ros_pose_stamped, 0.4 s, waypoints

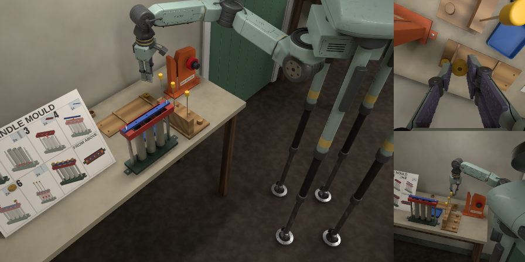R 799 -34 172, 0 1 -100, 25 97 1, 24. Base. Camera 525 1042 1003, 5 -69 -73, -100 -8 1
pose: {position: {x: 0.7994, y: -0.0342, z: 0.1722}, orientation: {x: 0.127, y: 0.992, z: 0.003, w: 0.000}}
gripper: {position: 0.0244}
base: {forward: 0.0000, left: 0.0000, turn_left: 0.000}

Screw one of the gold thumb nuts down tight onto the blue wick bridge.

pose: {position: {x: 0.8025, y: 0.0400, z: 0.2319}, orientation: {x: -0.021, y: 1.000, z: 0.000, w: 0.000}}
gripper: {position: 0.0159}
